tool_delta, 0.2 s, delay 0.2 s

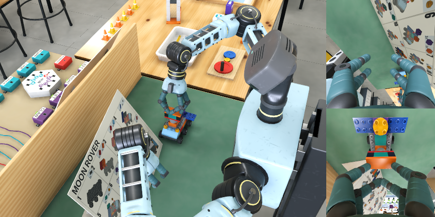R 6 925 917, -12 95 -29, 91 -1 -40, 42, tips 18 -28 130, 19 30 132, -19 5 125, -19 -6 125. L -61 879 607, 17 97 20, -75 0 67, 43, tips 19 30 131, 19 -29 131, -19 -30 131, -19 30 131. Base. Camera 1973, -2 71 71, 100 3 0

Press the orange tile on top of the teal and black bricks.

R500500500500500500485t501524492i500462485m500490494r500510494 L500500500500500500501t500500500i500500500m500501500r500500500
